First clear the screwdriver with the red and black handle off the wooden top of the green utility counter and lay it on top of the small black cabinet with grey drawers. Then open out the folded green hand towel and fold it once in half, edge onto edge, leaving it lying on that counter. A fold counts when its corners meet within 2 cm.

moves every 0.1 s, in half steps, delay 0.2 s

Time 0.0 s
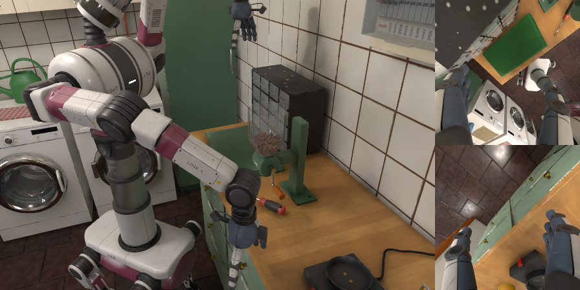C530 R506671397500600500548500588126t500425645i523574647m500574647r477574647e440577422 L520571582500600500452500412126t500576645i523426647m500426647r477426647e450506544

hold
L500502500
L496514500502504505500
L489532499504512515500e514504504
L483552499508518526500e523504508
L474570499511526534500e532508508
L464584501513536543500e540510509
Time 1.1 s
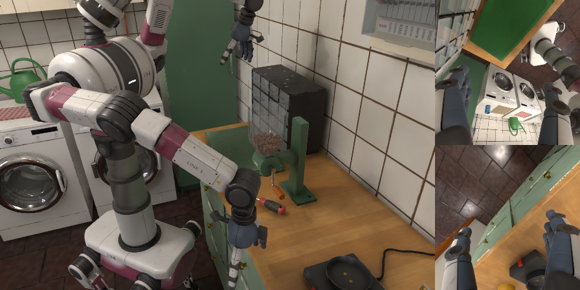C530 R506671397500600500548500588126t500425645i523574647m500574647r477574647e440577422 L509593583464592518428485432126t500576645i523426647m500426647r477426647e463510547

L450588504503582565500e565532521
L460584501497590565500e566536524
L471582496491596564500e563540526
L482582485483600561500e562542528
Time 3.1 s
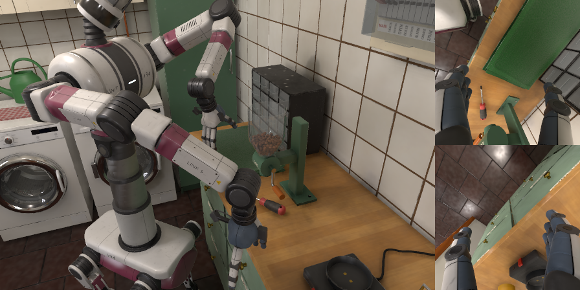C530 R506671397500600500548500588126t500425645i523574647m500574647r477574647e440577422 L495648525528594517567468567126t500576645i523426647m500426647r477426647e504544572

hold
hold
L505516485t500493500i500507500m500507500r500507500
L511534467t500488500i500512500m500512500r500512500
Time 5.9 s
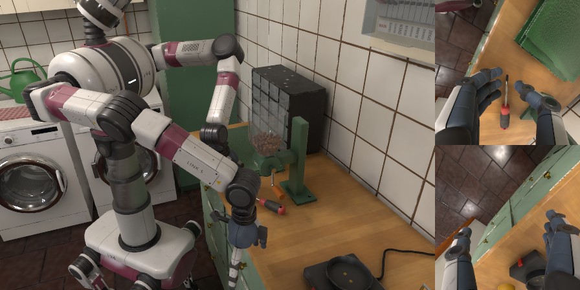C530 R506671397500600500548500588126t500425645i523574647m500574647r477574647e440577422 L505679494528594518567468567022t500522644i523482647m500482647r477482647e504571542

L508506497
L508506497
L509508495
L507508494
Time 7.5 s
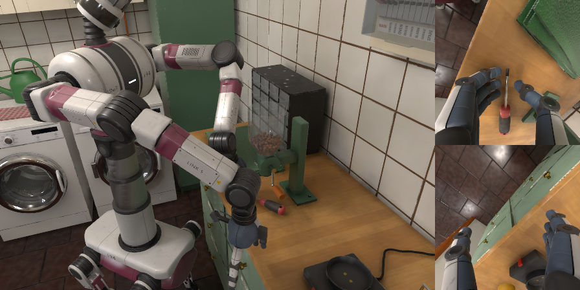C530 R506671397500600500548500588126t500425645i523574647m500574647r477574647e440577422 L511684491528594518567468566022t500521645i523482647m500482647r477482647e504576539

L503508497
L501508498
L500510500
L500500500
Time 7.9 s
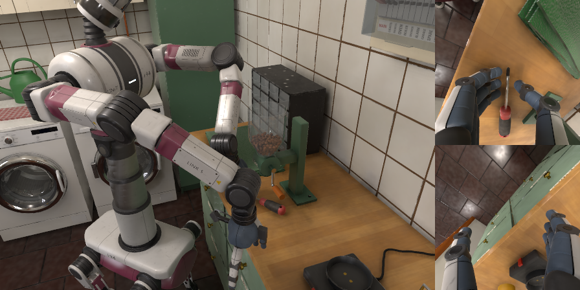C530 R506671397500600500548500588126t500425645i523574647m500574647r477574647e440577422 L512686491528594518567468567022t500521645i523483646m500482647r477482647e504578539

Li500497501
Li500497501m500499500
hold
Li500497501
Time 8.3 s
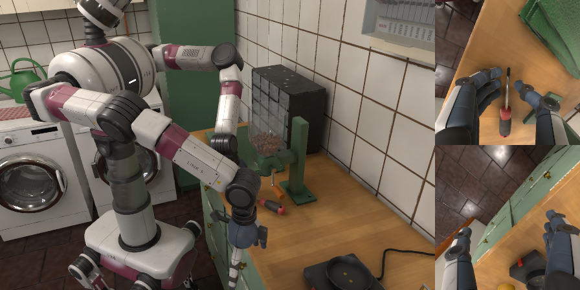C530 R506671397500600500548500588126t500425645i523574647m500574647r477574647e440577422 L512686491527594518567468567022t500521645i523482646m500481647r477482647e503578539

hold
Lt500497500i500500501m500503500r500503500
Lt500497499i500500501m500501499r500501499
L502502501t500493498i500503499m500504499r500504499
Lt500488495i500506498m500506498r500506498
Lt500485494i500508497m500508498r500508498
Li500507498r500507498
Lt500506504i500498502m500498502r500498502
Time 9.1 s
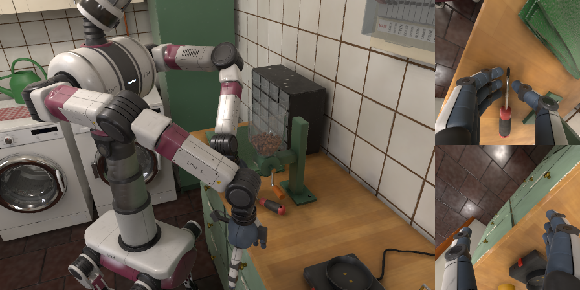C530 R506671397500600500548500588126t500425645i523574647m500574647r477574647e440577422 L512686491528594518567468567009t500513643i523486645m500486645r477486645e504578539

Lt500505504i500497502m500498502r500498502
Lt500507505i500498502r500498502
L500502500t500499502i500503501m500504501r500504501
Lr500505500
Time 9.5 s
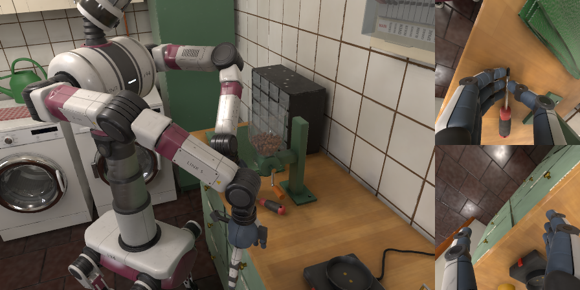C530 R506671397500600500548500588126t500425645i523574647m500574647r477574647e440577422 L512686491528594518567468567006t500511643i523487646m500487646r477488646e504578539

L498502499t500496500i500505500m500505500r500505500
L500502500t500495500i500505500m500506500r500506500
Li500505500m500505500
Lt500497499i500502499m500502499r500502499
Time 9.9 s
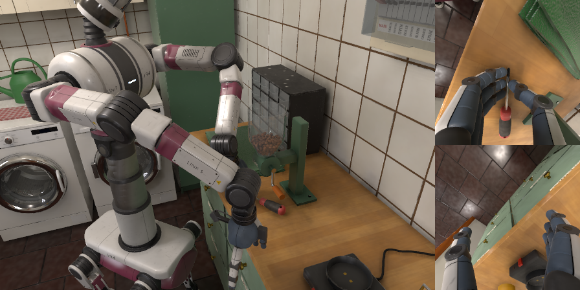C530 R506671397500600500548500588126t500425645i523574647m500574647r477574647e440577422 L512687491528594518567468566001t500510645i523491647m500491647r477492647e503578539

Lt500494497i500503498m500504498r500503498
Li500502499
Lt500494498i500502500
L498502499501500498500m500505498r500502500
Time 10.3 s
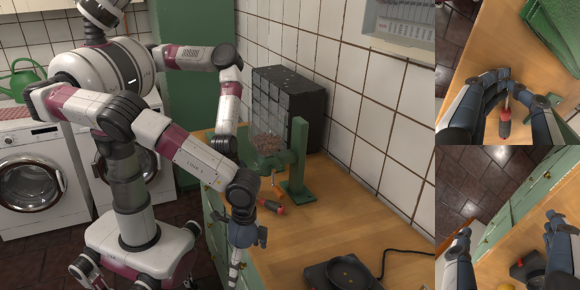C530 R506671397500600500548500588126t500425645i523574647m500574647r477574647e440577422 L512687491528594518567468566000t500507644i523495645m500493647r477496646e503578539

L498504499
L495504496500498500500
L494504495497494503500
L494502493496492505500
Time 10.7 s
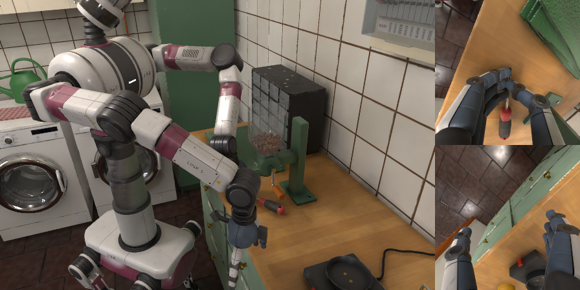C530 R506671397500600500548500588126t500425645i523574647m500574647r477574647e440577422 L512687490529594518567467566000t500506645i523497646m500493647r477498646e503578538

L494504493496490505500t500494497i500501499m500506498
L493504490496490505500t500493497r500501499
L492504490496490505500t500492496i500502499r500502499
L493504490496490505500t500492496m500507497
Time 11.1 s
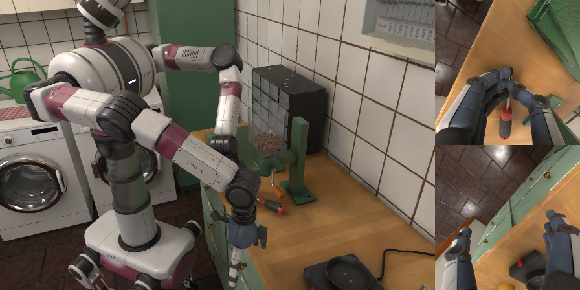C530 R506671397500600500548500588126t500425645i523574647m500574647r477574647e440577422 L511687489526595517564470570000t500507645i523497646m500493647r477498646e503578538

L493504490494490504500
L493504490494490504500
L493504490496490505500
L493504490496490505500
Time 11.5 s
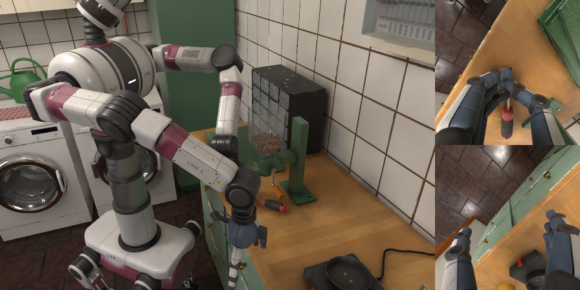C530 R506671397500600500548500588126t500425645i523574647m500574647r477574647e440577422 L510687487522596516559474576000t500506644i523498645m500493647r477500645e503579538

L493504490495492502500
L493504490495490502500
L492504490496490505500
L492504490496490505500e503514503
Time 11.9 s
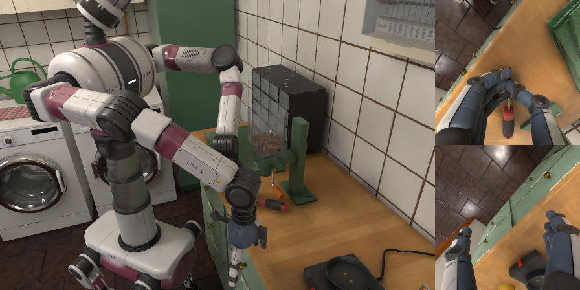C530 R506671397500600500548500588126t500425645i523574647m500574647r477574647e440577422 L509687486519597515555477581000t500506644i523499645m500493647r477500645e503580538

L493504490496490505500
L495504491496490505500
L494504489496492505500
L494504489495492502500
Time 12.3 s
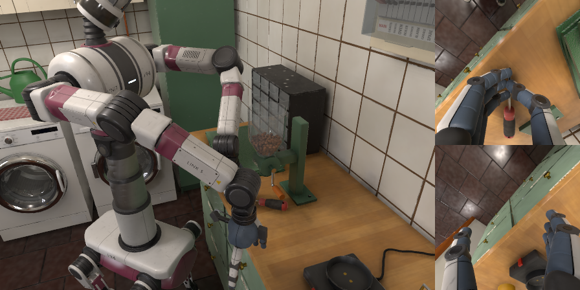C530 R506671397500600500548500588126t500425645i523574647m500574647r477574647e440577422 L507687484515598513548481586000t500506644i523498645m500493647r477500645e504581539

L494504489495490502500
L494504489496490505500t500492497
L494504489496490505500
L496504489496490505500
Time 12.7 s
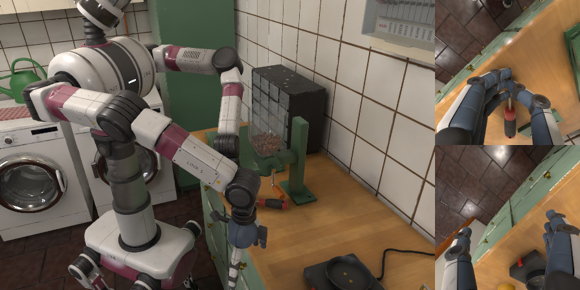C530 R506671397500600500548500588126t500425645i523574647m500574647r477574647e440577422 L506687482513599511542484589000t500506644i523498645m500493647r477500645e504582539

L494504489494492504500
L494504489494492504500
L496504489494490504500
L496504489497490503500
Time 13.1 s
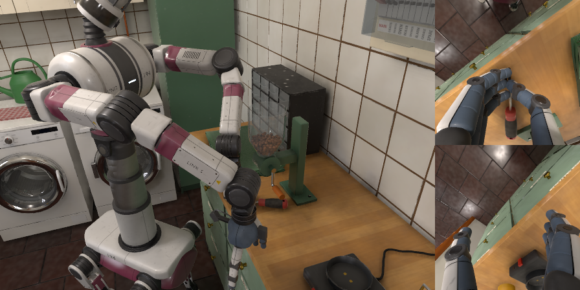C530 R506671397500600500548500588126t500425645i523574647m500574647r477574647e440577422 L506686480510599509537488592000t500506645i523498645m500493647r477500645e504582539

L496504489497490503500
L497504488494490504500
L496504489494492504500
L496504489497492503500
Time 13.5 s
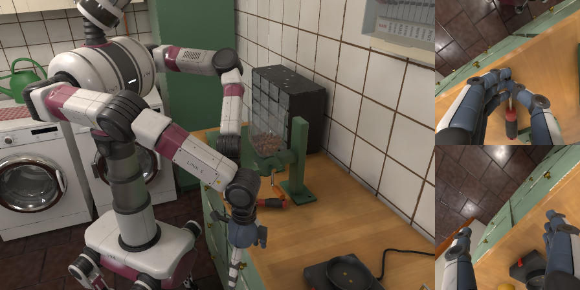C530 R506671397500600500548500588126t500425645i523574647m500574647r477574647e440577422 L505686478508599507530491595000t500506645i523497645m500493647r477500645e504583539

L496504489497492503500
L495504491497494503500t500495497i500499500m500504498r500497500
Lt500503499i500494501m500498499r500492501
Lt500509500i500489501m500494499r500487502
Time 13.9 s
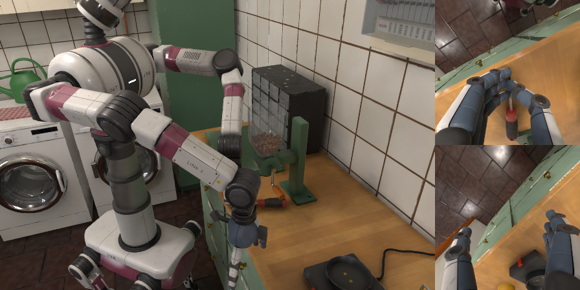C530 R506671397500600500548500588126t500425645i523574647m500574647r477574647e440577422 L505686476506600505524494597000t500506645i523497645m500493647r477500645e504583539

Lt500510501i500489501m500494500r500488502
L500502500t500510502m500495500
Lt500508501
Lt500506501
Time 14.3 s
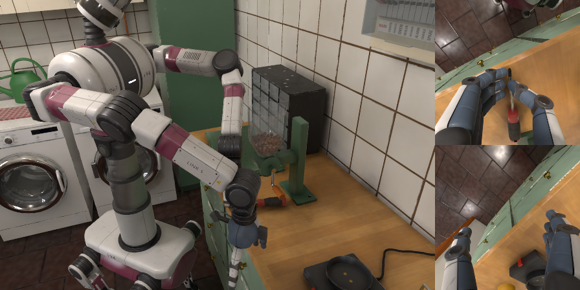C530 R506671397500600500548500588126t500425645i523574647m500574647r477574647e440577422 L504687475505600504523495597007t500513644i523488646m500488646r477488647e504584539

Lt500501500
L500502500t500499500
L500504500t500497500i500502500m500502500r500503500
L500504500t500494500i500504500m500505500r500506500
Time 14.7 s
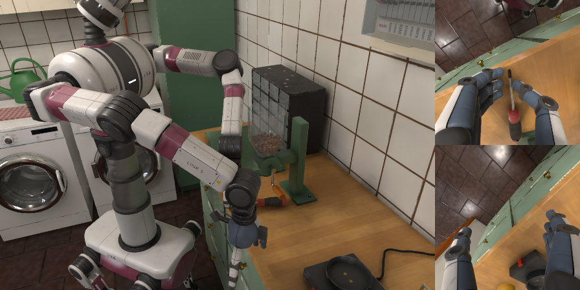C530 R506671397500600500548500588126t500425645i523574647m500574647r477574647e440577422 L504687475505600504523495597015t500518645i523485646m500486646r477486647e504584539

hold
Lt500494500i500504500m500505500r500506500
Lt500494499i500504500m500505500r500506499
Lt500494499i500504500m500505500
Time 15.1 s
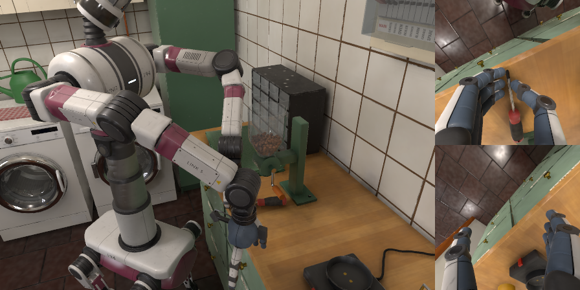C530 R506671397500600500548500588126t500425645i523574647m500574647r477574647e440577422 L504687475505600504523495597006t500514645i523488646m500490647r477491647e504584539

Lt500498499i500499500m500500499r500501499
Lt500497498i500501499m500501499r500501499
Lt500496498i500502499m500502498
Lr500502499
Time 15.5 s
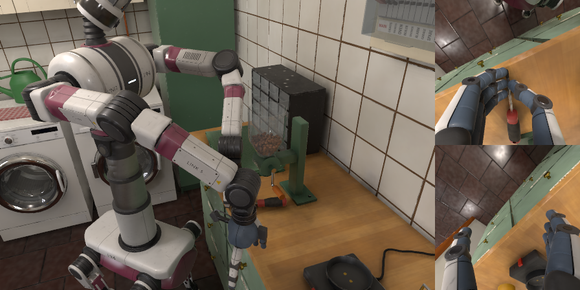C530 R506671397500600500548500588126t500425645i523574647m500574647r477574647e440577422 L504687475505600504523495597000t500510644i523490646m500492646r477495646e504584539

Lm500503499r500501500
Li500503499
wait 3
L500504500
L494504508500506500500e505504513
L488504521500512500500
L481504531500516500500
L480504535500518500500
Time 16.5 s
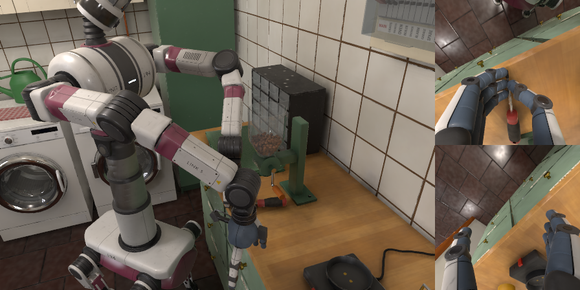C530 R506671397500600500548500588126t500425645i523574647m500574647r477574647e440577422 L503687476505600503526495596000t500509644i523491646m500493646r477496646e504584541

L479504537500518500500
L478504538500518500500i500501500r500502499
L479504541502520501500
L479504541501520503500
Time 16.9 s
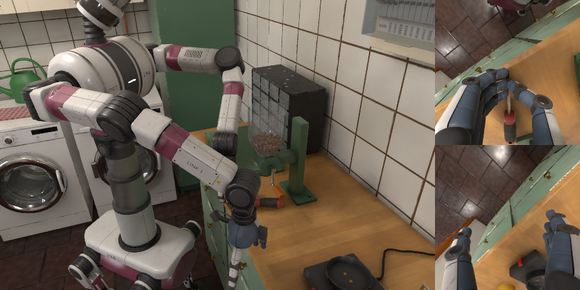C530 R506671397500600500548500588126t500425645i523574647m500574647r477574647e440577422 L500687483506600502538496592000t500509644i523492645m500493646r477495646e506581545

L478504543501520503500e510492531
L479504545500520500500e511494534
L479504550500522500500
L480504553502522501500
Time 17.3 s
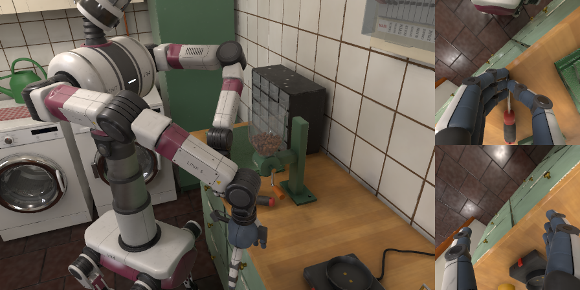C530 R506671397500600500548500588126t500425645i523574647m500574647r477574647e440577422 L495687491506600501551496586000t500509644i523492645m500493646r477495646e508578551

L479504556502520501500t500499500i500499500r500502499
L480504559502520501500
L481504555502518501500
L485504548502514501500m500501500
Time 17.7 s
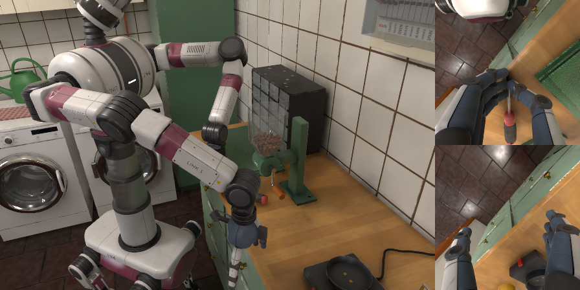C530 R506671397500600500548500588126t500425645i523574647m500574647r477574647e440577422 L491687502506600500564496577000t500508644i523492645m500494646r477496645e510575557

L489502533502508501500r500501500e505498522
L495500515t500501500m500499500r500499500e503500512
L498494504t500502500i500498500m500498500r500498500e501498507
L500488500500500500500t500501500i500501500m500499500r500499500
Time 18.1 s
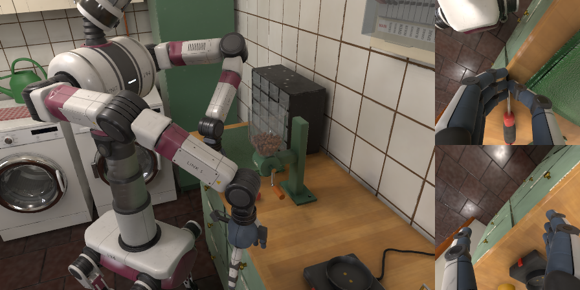C530 R506671397500600500548500588126t500425645i523574647m500574647r477574647e440577422 L489687510506600500570495571000t500508644i523491645m500494646r477496645e511574561

L505476494497502497500t500503500i500497500m500497500r500495500
L514466484495502491500t500512501i500488501m500488501r500486501
L523462473494502489500t500521501i500480501m500481501r500481501
L527464464494502489500t500524500i500479501m500477500r500475501
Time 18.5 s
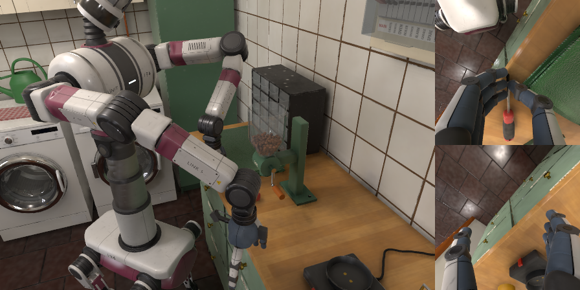C530 R506671397500600500548500588126t500425645i523574647m500574647r477574647e440577422 L490684509508600499571495571001t500510644i523490645m500491646r477493645e511570562

L534474460494502489500t500518500i500485500m500483500
L539484458494502489500e497494488
L541490457493502490500i500496500e498504486
L540492457493502490500e497502483
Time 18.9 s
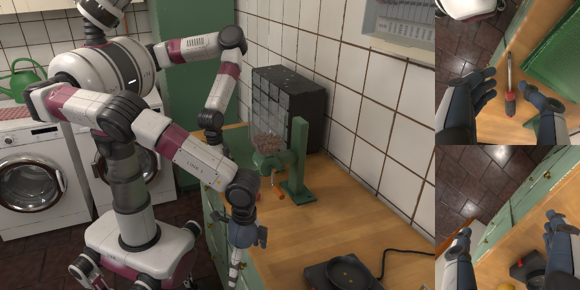C530 R506671397500600500548500588126t500425645i523574647m500574647r477574647e440577422 L495677503515599495571492570042t500531645i523470647m500470647r477471646e510567560

L536494459493502490500e496502480
L532496464495502491500e497504483
L521496479496500494500
L508498493
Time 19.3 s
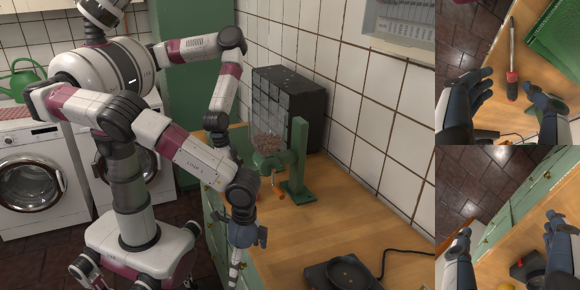C530 R506671397500600500548500588126t500425645i523574647m500574647r477574647e440577422 L504675493523597490571490569051t500535645i523466646m500467647r477466646e509567556

hold
hold
L508506502498496499500
L514512504498490499500
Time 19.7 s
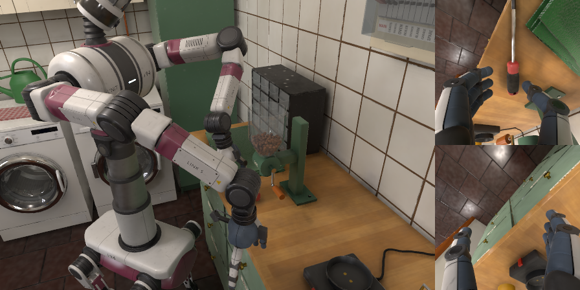C530 R506671397500600500548500588126t500425645i523574647m500574647r477574647e440577422 L506675491524596489571490570051t500535645i523466646m500467647r477466646e509567555

L520520505496486498500
L521526503496486498500
L518528499496490498500
L512530497498494499500
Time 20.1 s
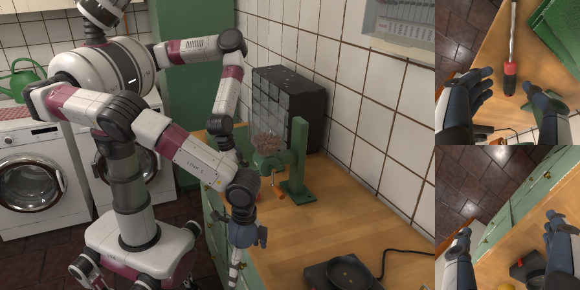C530 R506671397500600500548500588126t500425645i523574647m500574647r477574647e440577422 L510679492526596489565491576051t500535645i523466646m500467647r477466646e509570556

L510528498
L507524499
hold
hold
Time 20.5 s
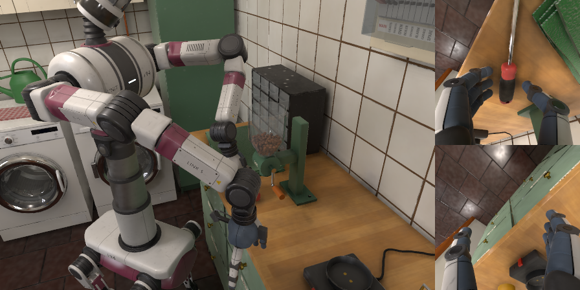C530 R506671397500600500548500588126t500425645i523574647m500574647r477574647e440577422 L512685491527596490562491578051t500535645i523466646m500467647r477466646e509575554

L500502500t500497500i500502500m500503500r500503500
Lt500493499i500503500
Lt500484497i500508499m500508499r500508499
Lt500475492i500514497m500513497r500513497
Lt500482495i500512498m500511498r500511498
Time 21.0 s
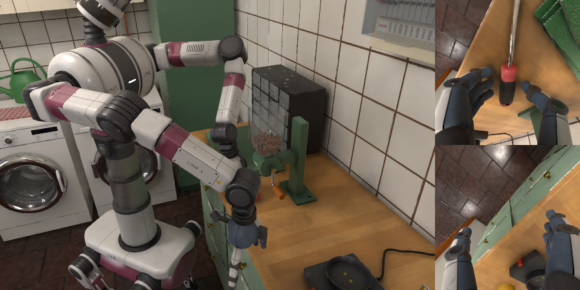C530 R506671397500600500548500588126t500425645i523574647m500574647r477574647e440577422 L512685491527596489563491577042t500530644i523469646m500470646r477469646e509575554

Lt500479492i500514497m500514497r500514497
Lt500482493i500512498m500513497r500514497
L500502500t500482492r500513497
Lt500479491i500513497m500515496r500515496
Lt500478490i500513496m500515496r500515496
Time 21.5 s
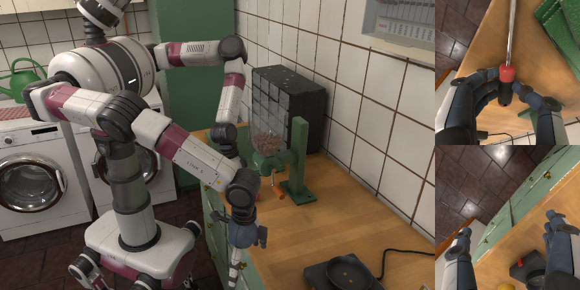C530 R506671397500600500548500588126t500425645i523574647m500574647r477574647e440577422 L512685491527596489563491577020t500517641i523480645m500479646r477478645e509575554

hold
Li500514496m500515495r500515496
hold
L500500500
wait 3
Lt500480491i500512496m500513496r500513496
Lt500491497i500505499m500506499r500506499
Lt500501500i500499500m500499500r500499500
Lt500502500i500498500m500498500r500498500
Lt500503500i500497500m500497500r500497500
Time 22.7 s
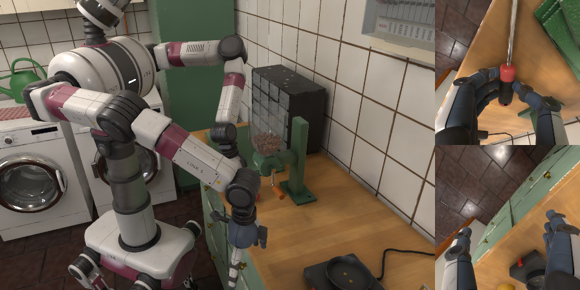C530 R506671397500600500548500588126t500425645i523574647m500574647r477574647e440577422 L512685491527596489563491577022t500518642i523480646m500479646r477478646e509575554

hold
hold
hold
hold
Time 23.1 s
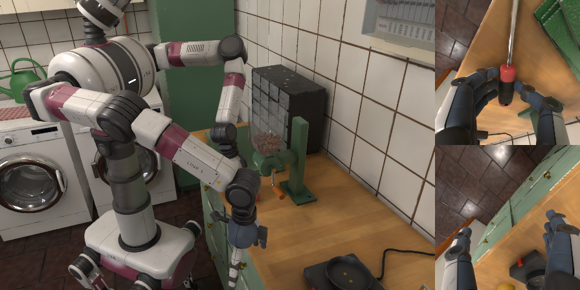C530 R506671397500600500548500588126t500425645i523574647m500574647r477574647e440577422 L512685491527596489563491577027t500521642i523477646m500476646r477476646e509575554

L500502500498500504500
L499504502498500508500
L499506502499500511500
L497506501499500511500t500499499
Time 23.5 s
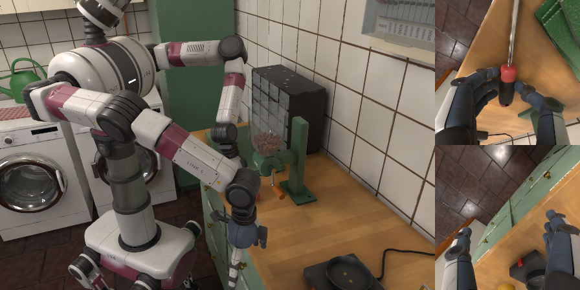C530 R506671397500600500548500588126t500425645i523574647m500574647r477574647e440577422 L512685491524596489563493578028t500522642i523477646m500476646r477475646e509575555

hold
hold
Li500499500
Lt500506503i500505501m500506500r500506500
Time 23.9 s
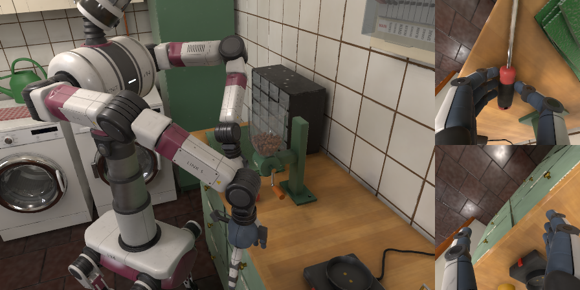C530 R506671397500600500548500588126t500425645i523574647m500574647r477574647e440577422 L512686491520597489563496578027t500521642i523477646m500476646r477475646e510575556

Li500510501m500511500r500511500
Li500510501m500511500r500511500
Lt500499501i500500499m500499500r500499500
Lt500484495i500501498m500501498r500501498
Lt500472489i500506496m500506496r500506496
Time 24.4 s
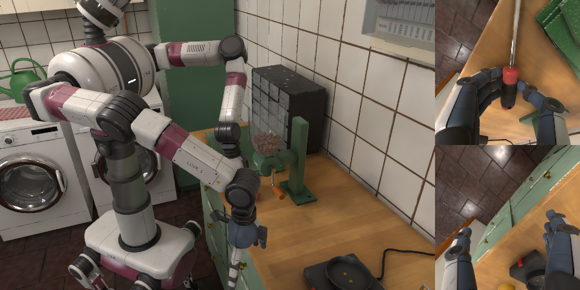C530 R506671397500600500548500588126t500425645i523574647m500574647r477574647e440577422 L511686491520597488563497578026t500527645i523483647m500483647r477482647e510575556

Lt500471486i500512495m500513495r500512495
Lt500474488i500515495m500516495r500516495
L498496505t500478490i500514495m500515495r500515495
L491480520t500481493i500513496m500513496r500514496
